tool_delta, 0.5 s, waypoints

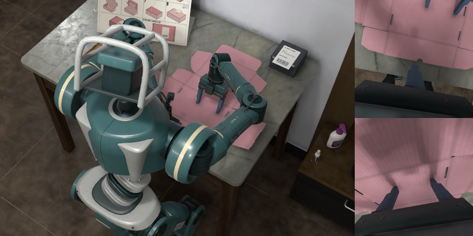R 103 1551 1160, -21 93 -31, 83 0 -55, 82. L -49 1513 1023, 17 95 27, 82 1 -57, 0. Base. Camera 1569, -1 82 58, 100 1 0

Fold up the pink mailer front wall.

R503500508499500501501 L511491507495495541523 B500500500
